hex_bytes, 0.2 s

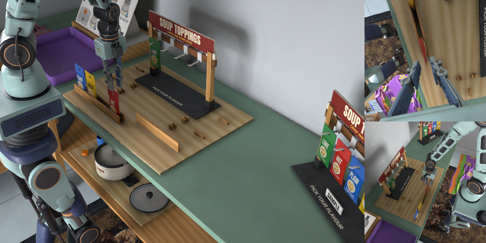R -248 869 1415, 1 100 0, 75 -1 67, 26. Base. Camera 1050, 0 59 80, 100 0 0

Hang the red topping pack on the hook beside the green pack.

7FF7FD887800800800E07800800800
